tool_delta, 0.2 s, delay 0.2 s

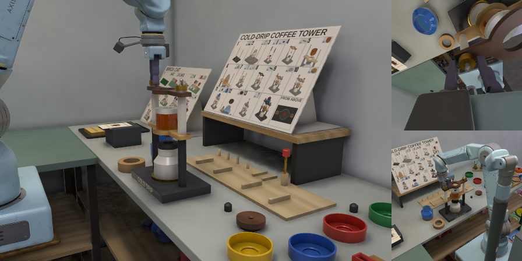R -117 67 982, -1 100 0, 27 0 -96, 34. Camera 1146, 0 21 98, 100 0 0

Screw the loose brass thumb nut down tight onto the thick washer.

R487506500499501403500
